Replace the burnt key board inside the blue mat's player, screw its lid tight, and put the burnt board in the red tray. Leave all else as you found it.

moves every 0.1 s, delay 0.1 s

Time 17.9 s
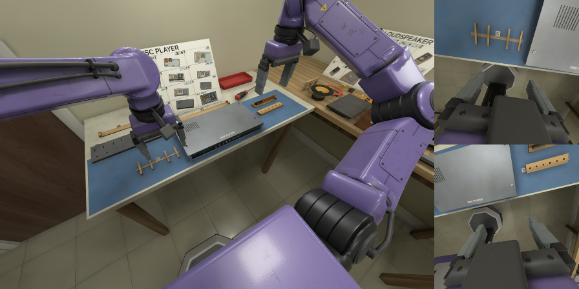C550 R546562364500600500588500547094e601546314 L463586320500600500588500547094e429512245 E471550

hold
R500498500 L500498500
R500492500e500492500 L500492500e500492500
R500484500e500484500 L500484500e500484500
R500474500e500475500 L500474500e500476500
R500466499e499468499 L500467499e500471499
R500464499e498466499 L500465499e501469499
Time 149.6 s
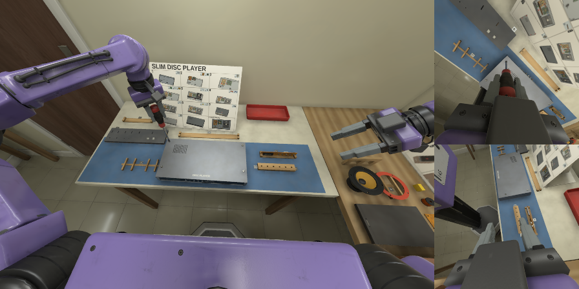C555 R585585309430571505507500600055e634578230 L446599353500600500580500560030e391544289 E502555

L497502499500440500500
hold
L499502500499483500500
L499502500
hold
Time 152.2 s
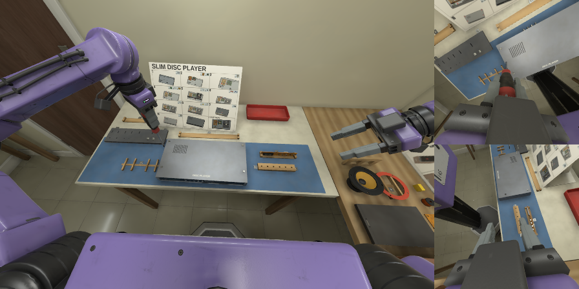C555 R585585309430571505507500600055e634578229 L446591338500600501568500427030e383552284 E502555

L497500481500578500500e492516495
L497499481500578500500e492517495
L497499481500578501500e493515495
L496499481500578501500e493514494
L496499481500579501500e493515494
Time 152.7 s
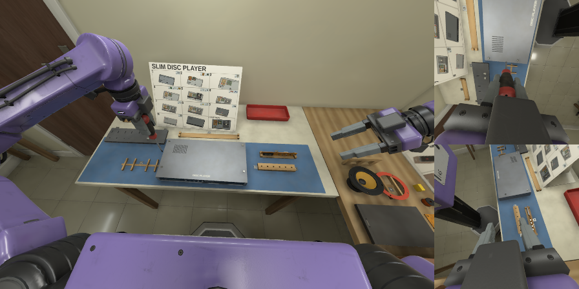C555 R585585309430571505507500600055e634578229 L445591331501600501473501404030e380559282 E502555

L496499482500579500500
L495499483500578500500
L495499484500578500500
L495499484500578501500e495515495
L496500485500578501500
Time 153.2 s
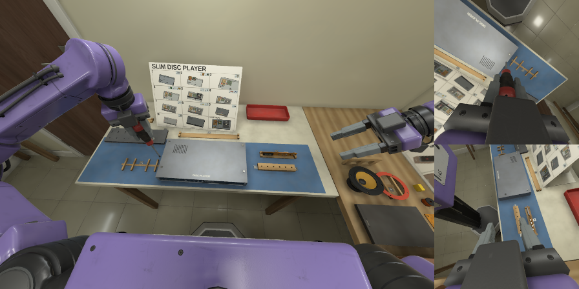C555 R585585309430571505507500600055e634578229 L443591325500600501407501464030e377564280 E502555

L496501486500573500500
L496503488500565500500
L497507491500548500500e496506493
L499510494500532500500
L500510497
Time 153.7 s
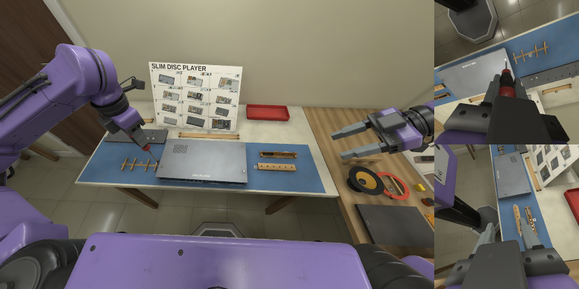C555 R585585309430571505507500600055e634578230 L442591319500600501420500560030e376569278 E502555

L500508499500508500500
hold
hold
hold
hold
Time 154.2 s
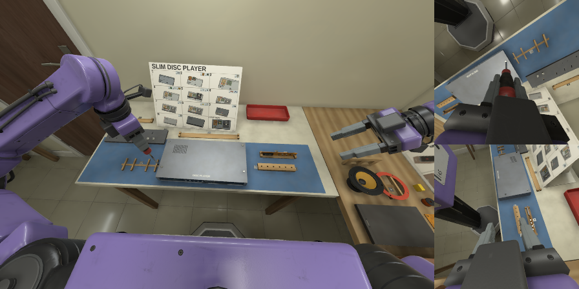C555 R585585309430571505507500600055e634578229 L442595319500600501430500572030e375570277 E502555

hold
L502505501
L503510502
L503513502
L502512502
L501511501
L501509500500496500500
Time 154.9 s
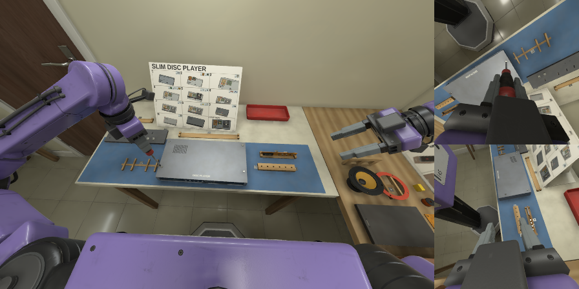C555 R585585309430571505507500600055e634578229 L442598319500600500430500572030e375571277 E502555

L501507499500475500500
L501504498500451500500
L501504498499430500500e499492497
L502504499499420500500e499491498
L502503499499416499500e500491498
